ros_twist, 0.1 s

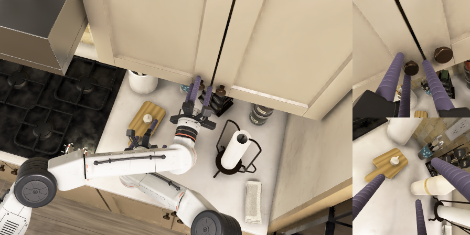R 723 -87 173, 81 -4 -59, 59 -3 81, 116. L 803 -222 519, 100 1 0, 1 -97 -26, 50. Camera 227 -257 1582, 39 7 -92, 27 -96 4

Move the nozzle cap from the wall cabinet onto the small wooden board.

right_twist: {linear: {x: 0.000, y: 0.000, z: 0.000}, angular: {x: 0.00, y: 0.00, z: 0.00}}
right_gripper: {position: 0.116}
left_twist: {linear: {x: -0.058, y: 0.008, z: 0.017}, angular: {x: 0.00, y: 0.00, z: 0.00}}
left_gripper: {position: 0.061}
